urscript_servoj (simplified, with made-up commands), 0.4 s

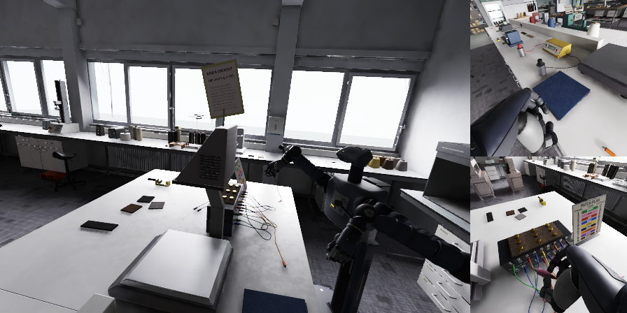R joints 129 38 -94 109 -94 101 -33, 524 -145 351, 44 37 -82, 39 -90 -20, 2, tips 19 34 106, 19 57 108, 7 44 64, -10 43 56, -22 42 51. L joints 133 89 -111 130 -108 84 -78, 456 365 221, 30 -37 -88, -63 -77 11, 7, tips 17 -31 106, 18 -63 108, 6 -43 74, -10 -40 66, -21 -39 60. Torso joints 720. Base. Camera 973 930 761, -20 -95 -25, -98 19 7
right: servoj([2.2599, 0.6682, -1.6344, 1.9065, -1.6374, 1.7570, -0.5808])
right: rq_move(251)
right: set_thumb([0.019, 0.034, 0.106])
right: set_index([0.019, 0.057, 0.108])
right: set_middle([0.007, 0.044, 0.064])
right: set_ring([-0.010, 0.043, 0.056])
right: set_little([-0.022, 0.042, 0.051])
left: servoj([2.3293, 1.5478, -1.9294, 2.2759, -1.8781, 1.4707, -1.3651])
left: rq_move(236)
left: set_thumb([0.017, -0.031, 0.106])
left: set_index([0.018, -0.063, 0.108])
left: set_middle([0.006, -0.043, 0.074])
left: set_ring([-0.010, -0.040, 0.066])
left: set_little([-0.021, -0.039, 0.060])
set_torso([0.720])
set_base([0.000, 0.000, 0.0000])

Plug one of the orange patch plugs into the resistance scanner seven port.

right: servoj([2.2599, 0.6718, -1.6344, 1.9075, -1.6382, 1.7565, -0.5829])
right: rq_move(255)
right: set_thumb([0.019, 0.039, 0.104])
right: set_index([0.020, 0.052, 0.105])
right: set_little([-0.022, 0.042, 0.052])
left: servoj([2.3260, 1.5421, -1.9308, 2.2758, -1.8802, 1.4687, -1.3591])
left: set_index([0.017, -0.063, 0.108])
left: set_ring([-0.010, -0.041, 0.066])
set_base([0.000, 0.000, 0.0347])
